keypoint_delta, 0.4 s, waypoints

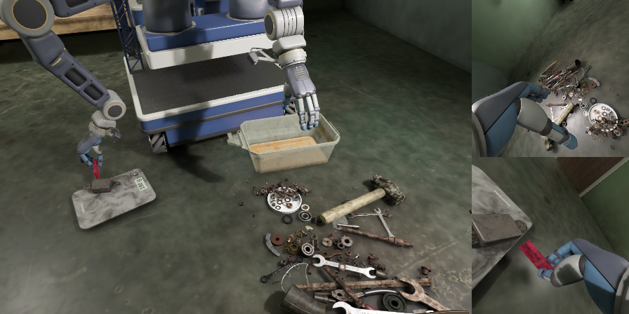R -494 623 766, 0 100 0, -91 0 -41, 3, tips 14 29 104, 17 45 106, 4 45 105, -11 38 102. L 126 387 637, 0 100 0, -35 0 94, 81, tips 13 10 103, 18 -89 104, 3 -89 105, -11 -90 102. Camera 666, -3 62 78, 100 5 0

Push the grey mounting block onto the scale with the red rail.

R511506484495499498504499501t502516494i500489495m500495497 L500500501500500499500500499
